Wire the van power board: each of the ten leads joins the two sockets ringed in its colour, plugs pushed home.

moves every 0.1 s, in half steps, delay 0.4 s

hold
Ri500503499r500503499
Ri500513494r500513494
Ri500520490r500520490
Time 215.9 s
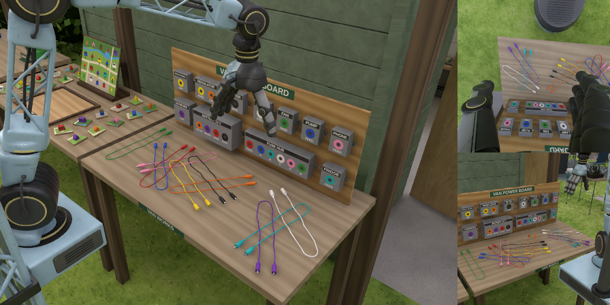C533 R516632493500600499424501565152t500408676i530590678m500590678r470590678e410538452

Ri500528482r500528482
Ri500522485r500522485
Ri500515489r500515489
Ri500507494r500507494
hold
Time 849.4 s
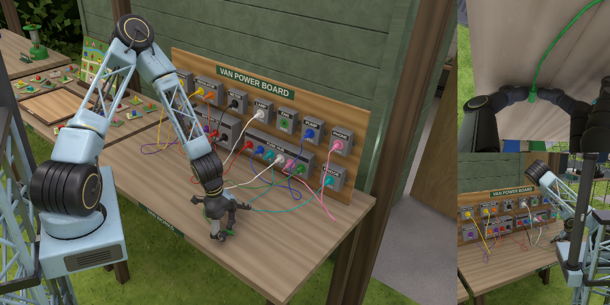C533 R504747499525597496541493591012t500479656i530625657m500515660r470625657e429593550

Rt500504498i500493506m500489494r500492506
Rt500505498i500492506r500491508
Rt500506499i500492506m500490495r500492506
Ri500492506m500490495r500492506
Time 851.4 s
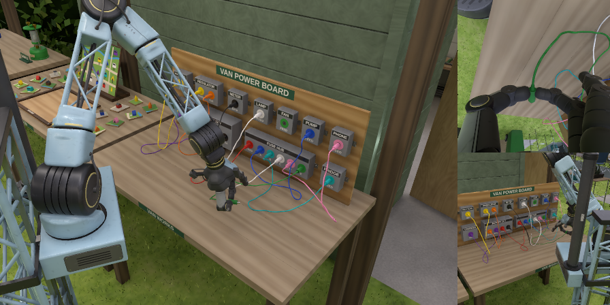C533 R508714506526595515518480596006t500482657i530594676m500511660r470593677e418564527

R548442589535444512500e591526496
R550446587533444516500e600540503
R555450588530444518500e610556514
R558458588529446520500
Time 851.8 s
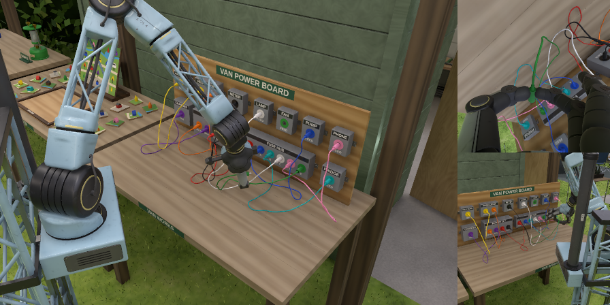C533 R517699524512588546479457588006t500482657i530594676m500511660r470594676e428556514

R561470588523456519500
R563478584516468515500
R556488576511482509500
R551496567
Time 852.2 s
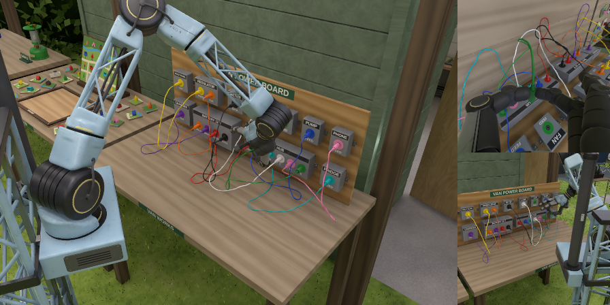C533 R527687543480576562454437562006t500482657i530595677m500511660r470594676e447563514

R544500554504500502500
R539502546
R530504533
R520502522
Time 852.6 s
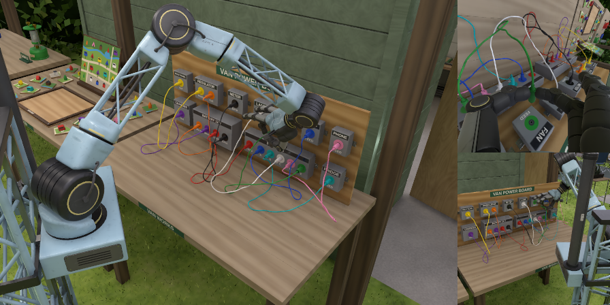C533 R539682559460568562449428546006t500482657i530595677m500511660r470594676e465577518

R508500512t500521486i500499500m500468476
Rt500518488i500496501m500472481r500496502
Rt500515490i500494502m500477485r500492503
R500500500t500512493i500494502m500481489r500494503
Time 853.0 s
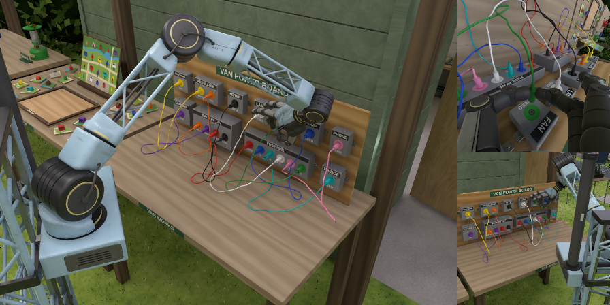C533 R547682568460567563449427546006t500482657i530595677m500511660r470594676e471584520

Rt500511493i500499501m500483490r500499500
R504498502i500502499r500504499
R508496503501500499500i500504498r500505498
R510496505
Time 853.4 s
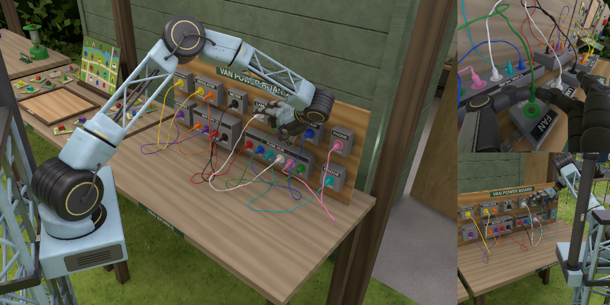C533 R547682569460567563449427546006t500482658i530590678m500511660r470589678e471584520

R508496506503500500500
R508496506i500502499r500502499
R510496508
R510498508501500499500
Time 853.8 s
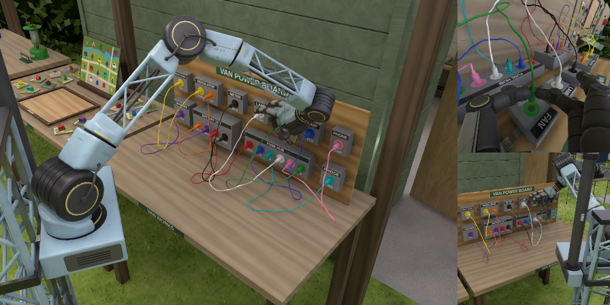C533 R549682569461566564449427545006t500482657i530591677m500512661r470592678e472585520

R507500507
R507502507
R505502509
R504502510
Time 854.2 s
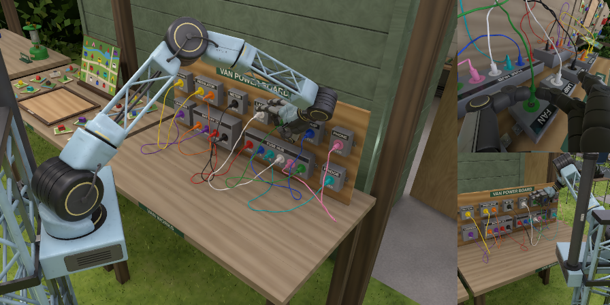C533 R550681571461566564449426544006t500482657i530593676m500512661r470594677e473586520

R504502510
R505500509
R509500510t500513492i500501500m500479488
R511500512t500516490m500476485
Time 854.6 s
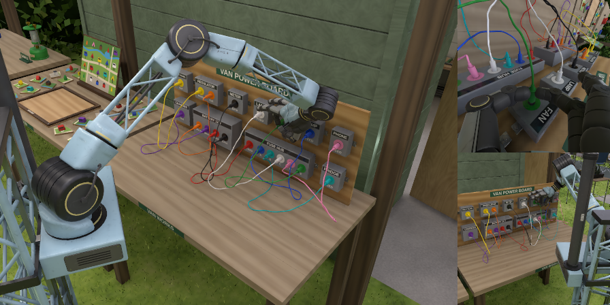C533 R552682573461566565449426544006t500482657i530593676m500512661r470594676e474587520

R511500515t500518489m500473482
R512500516t500520487m500470479
R512500516t500521486m500467473
R513498518t500522486m500465472e505514509
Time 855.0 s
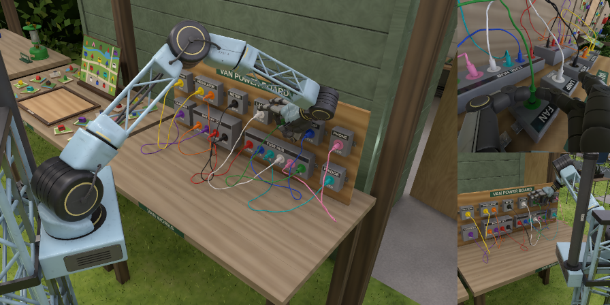C533 R553682574461566565449426544006t500482657i530594676m500512660r470594676e475588520

R516500521
R500502500t500522485
hold
hold
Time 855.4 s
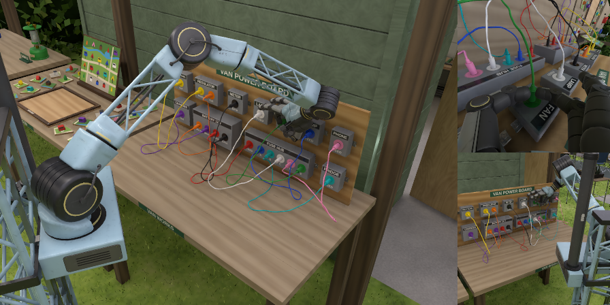C533 R553682575461566565449426544006t500482657i530594676m500512660r470594676e475589521

R500500500
hold
hold
R499498499t500521486m500467474
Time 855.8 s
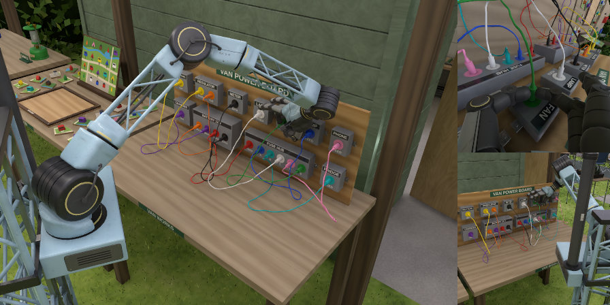C533 R554682575461566565449426544006t500482658i530594676m500511661r470594676e475589521

Rt500518489i500496502m500471479r500496501
Rt500515491i500492503m500475483r500492503
Rt500513492i500494502m500479486r500495502
Rt500515491i500499500m500475483r500501500
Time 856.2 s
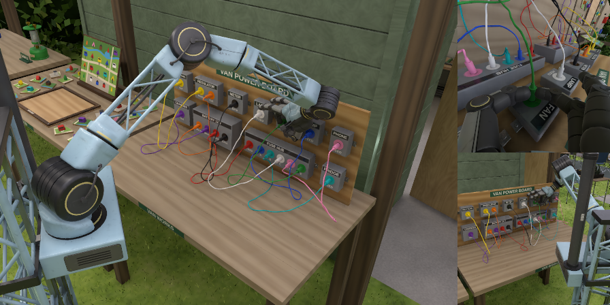C533 R554682575461566565449426544006t500482658i530594676m500511660r470594676e475589521

Rt500517489i500504499m500472480r500504499
Rt500519488i500505498m500470477r500504498
Rt500521485i500504499m500467473r500503499
Rt500522485m500466472
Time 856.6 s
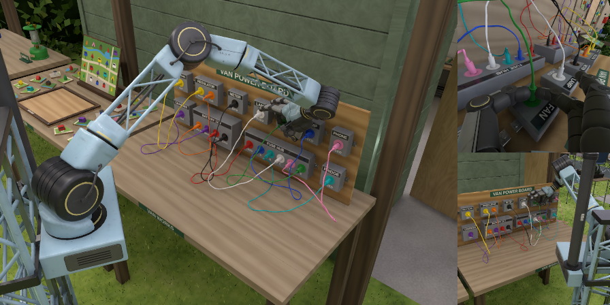C533 R554682575461566565449426544006t500482658i530588679m500511661r470588679e475589521

Rr500502499
R499500499t500515491m500475484
Rt500504498m500493497r500499500
R500500500t500499500i500499500m500500501
Rm500501500
